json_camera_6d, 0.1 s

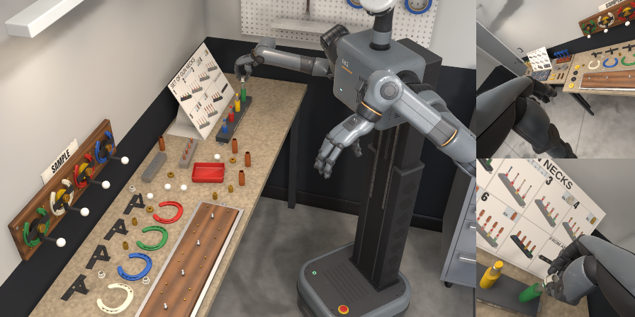R 21 -382 2555, -3 73 68, -88 -34 33, 11, tips 17 31 123, 24 58 125, 6 59 125, -14 42 57. L 262 3 1402, 3 78 63, 89 -30 33, 96, tips 17 13 122, 29 -106 123, 6 -107 125, -18 -107 121. Base. Camera 2318, -3 -78 -63
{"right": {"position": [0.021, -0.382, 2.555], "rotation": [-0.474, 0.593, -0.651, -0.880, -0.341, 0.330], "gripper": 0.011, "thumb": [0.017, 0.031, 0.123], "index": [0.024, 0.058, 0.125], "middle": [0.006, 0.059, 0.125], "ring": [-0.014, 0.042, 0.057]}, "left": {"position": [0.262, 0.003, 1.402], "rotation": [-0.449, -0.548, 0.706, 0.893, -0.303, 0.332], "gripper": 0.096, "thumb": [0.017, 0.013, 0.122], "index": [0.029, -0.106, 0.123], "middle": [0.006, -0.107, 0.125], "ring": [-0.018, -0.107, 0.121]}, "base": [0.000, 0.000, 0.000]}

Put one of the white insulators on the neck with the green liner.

{"right": {"position": [0.022, -0.378, 2.557], "rotation": [-0.474, 0.593, -0.651, -0.880, -0.341, 0.330], "gripper": 0.000, "thumb": [0.019, 0.044, 0.119], "index": [0.023, 0.050, 0.122], "middle": [0.006, 0.053, 0.122], "ring": [-0.013, 0.042, 0.057]}, "left": {"position": [0.262, 0.003, 1.402], "rotation": [-0.449, -0.548, 0.706, 0.893, -0.303, 0.333], "gripper": 0.096, "thumb": [0.017, 0.013, 0.122], "index": [0.029, -0.106, 0.123], "middle": [0.006, -0.107, 0.125], "ring": [-0.018, -0.107, 0.121]}, "base": [0.000, 0.000, 0.000]}
